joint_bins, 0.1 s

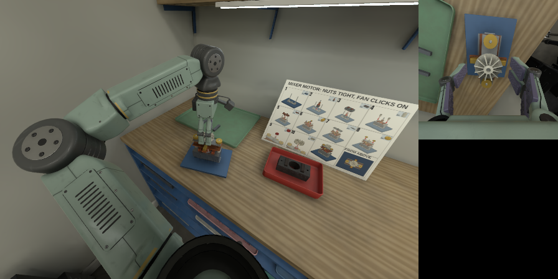R joints -63 108 68 108 65 104 47, 647 32 1013, 0 0 -100, -99 16 0, 80. Torso joints 613. Base. Head 3 42. Camera 240 4 1350, 74 4 -67, 5 -100 0

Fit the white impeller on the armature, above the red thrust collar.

128 129 127 127 127 129 128 171 128 128 128 128 128 128
